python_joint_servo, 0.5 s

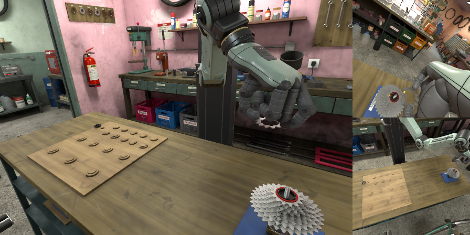R joints -13 53 75 26 -99 -36, 751 262 282, 1 0 -100, 50 86 1, 26, tips 22 25 129, 23 88 130, 8 52 83, -13 50 73. Torso joints 645. Base. Camera 1150 226 450, -86 -36 -37, -36 93 -5
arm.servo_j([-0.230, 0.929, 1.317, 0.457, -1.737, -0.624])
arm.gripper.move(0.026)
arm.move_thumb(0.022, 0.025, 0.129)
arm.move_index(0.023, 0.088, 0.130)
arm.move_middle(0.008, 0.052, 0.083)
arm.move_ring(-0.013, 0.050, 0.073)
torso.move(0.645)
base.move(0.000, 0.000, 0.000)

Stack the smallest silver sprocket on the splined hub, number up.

arm.servo_j([-0.267, 1.095, 0.947, 0.536, -1.622, -0.848])
arm.gripper.move(0.011)
arm.move_thumb(0.023, 0.029, 0.128)
arm.move_index(0.023, 0.084, 0.129)
arm.move_ring(-0.013, 0.049, 0.074)
